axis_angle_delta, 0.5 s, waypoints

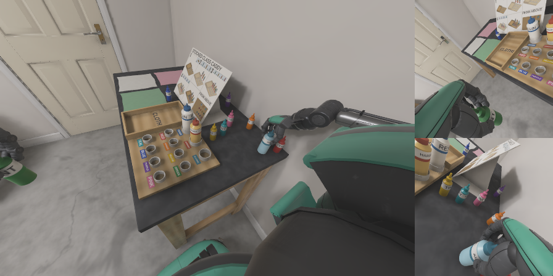R 291 -501 97, 0 -1 -100, 97 -26 0, 33, tips 15 24 124, 21 72 125, 4 72 125, -12 66 122, -28 68 110. L 444 169 246, 1 0 -100, -91 42 -1, 24, tips 15 -26 125, 21 -64 126, 4 -65 125, -12 -59 122, -28 -61 109. Base. Head -35 40. Camera 120 -48 486, 55 -43 -71, -56 -82 7

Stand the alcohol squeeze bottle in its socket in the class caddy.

right position: 2.1 2.2 6.0; rotation: -0.03 -0.02 -1.00 3.8; gripper: 1.8; thumb: 0.1 0.8 -0.2; index: -0.1 -0.6 -0.1; middle: 0.1 -0.4 -0.1; ring: 0.0 0.1 0.0; little: 0.0 0.0 0.0
left position: 0.0 0.0 0.0; gripper: 0.9; thumb: 0.1 -0.5 -0.1; index: -0.1 0.3 -0.1; middle: 0.0 0.2 -0.1; ring: 0.0 0.0 0.0; little: 0.0 0.0 0.0
base: 0.0 0.0 0.0
